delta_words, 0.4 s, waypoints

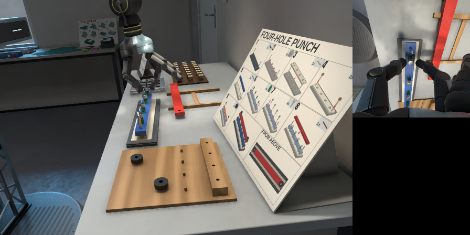R -131 272 926, 10 99 1, 99 -10 5, 23, tips 0 -24 176, 30 124 157, 0 22 178, -30 124 158. Base. Camera 360, -3 40 91, 100 8 0

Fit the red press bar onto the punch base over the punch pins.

R up 15 tipaway 0 open 1t500500500i500499501m500499500r500500500 B500500500
